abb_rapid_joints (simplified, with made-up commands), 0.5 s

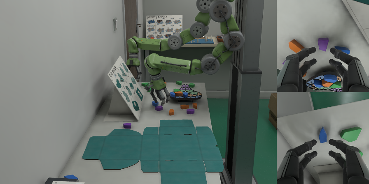R joints 22 15 34 42 156 114 -44, 563 -329 52, 6 22 -97, -97 25 0, 32, tips 18 -24 147, 18 24 146, -18 24 147, -18 -24 147. L joints -9 -26 55 70 138 137 -92, 379 106 52, -18 -14 -97, 61 -79 0, 37, tips 18 26 147, 18 -26 147, -18 -26 147, -18 26 147. Torso joints 763. Base. Camera 440 1956 769, 4 -94 -34, -100 -3 -3
T_ROB_R: MoveAbsJ [21.9,15.3,34.0,42.4,155.8,113.9,-44.5], v10, fine, tool0;
T_ROB_R: g_MoveTo 31.7;
T_ROB_R: Set_thumb [18.4,-24.0,146.6];
T_ROB_R: Set_index [18.4,23.7,146.3];
T_ROB_R: Set_middle [-18.4,23.8,146.6];
T_ROB_R: Set_ring [-18.4,-24.4,146.6];
T_ROB_L: MoveAbsJ [-9.3,-25.9,54.7,69.6,138.4,136.7,-92.0], v10, fine, tool0;
T_ROB_L: g_MoveTo 36.7;
T_ROB_L: Set_thumb [18.0,26.3,146.8];
T_ROB_L: Set_index [18.4,-26.5,146.5];
T_ROB_L: Set_middle [-18.4,-25.8,146.7];
T_ROB_L: Set_ring [-18.4,26.0,146.8];
Set_torso [763.4];
Set_base [0.0,0.0,0.0];

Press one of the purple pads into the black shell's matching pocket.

T_ROB_R: MoveAbsJ [21.8,17.6,29.5,40.5,158.1,108.6,-42.0], v60, fine, tool0;
T_ROB_R: g_MoveTo 20.0;
T_ROB_R: Set_thumb [18.4,-16.0,146.6];
T_ROB_R: Set_index [18.4,15.7,146.3];
T_ROB_R: Set_middle [-18.4,15.9,146.6];
T_ROB_R: Set_ring [-18.4,-16.4,146.6];
T_ROB_L: MoveAbsJ [-9.0,-23.6,49.8,68.9,142.5,130.8,-89.4], v60, fine, tool0;
T_ROB_L: g_MoveTo 24.0;
T_ROB_L: Set_thumb [18.0,17.3,146.8];
T_ROB_L: Set_index [18.4,-18.5,146.5];
T_ROB_L: Set_middle [-18.4,-16.8,146.7];
T_ROB_L: Set_ring [-18.4,17.0,146.8];
Set_base [0.1,0.0,0.0];
